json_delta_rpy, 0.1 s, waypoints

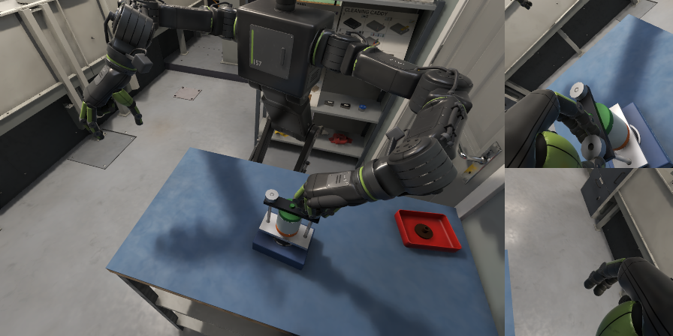R 619 -104 269, -1 0 -100, 92 -40 -1, 75, tips 15 2 125, 24 92 126, 6 91 126, -10 40 66, -22 39 59. L 512 380 202, 0 0 -100, -23 97 0, 21, tips 15 -30 124, 24 -65 125, 6 -66 125, -10 -43 56, -22 -42 51. Base. Camera 828 417 639, -57 -37 -74, -56 83 2

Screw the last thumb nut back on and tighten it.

{"right": {"position": {"x": -0.1, "y": -0.3, "z": 0.1}, "rotation": {"roll": -0.3, "pitch": 0.5, "yaw": 0.0}, "thumb": {"thumb_x": 0.1, "thumb_y": 0.1, "thumb_z": 0.0}, "index": {"index_x": -0.1, "index_y": 0.2, "index_z": -0.1}, "middle": {"middle_x": -0.1, "middle_y": 0.5, "middle_z": 0.0}, "ring": {"ring_x": 0.0, "ring_y": 0.0, "ring_z": 0.1}, "little": {"little_x": 0.2, "little_y": 0.0, "little_z": 0.0}}, "left": {"position": {"x": -0.9, "y": -0.8, "z": -0.3}, "rotation": {"roll": 0.1, "pitch": 0.0, "yaw": -15.4}, "grip": 0.06, "thumb": {"thumb_x": 0.2, "thumb_y": -13.5, "thumb_z": -4.0}, "index": {"index_x": -1.6, "index_y": 8.2, "index_z": -2.6}, "middle": {"middle_x": 0.0, "middle_y": 7.6, "middle_z": -2.5}, "ring": {"ring_x": -0.5, "ring_y": 0.5, "ring_z": 0.4}, "little": {"little_x": 0.5, "little_y": 0.4, "little_z": 0.1}}}
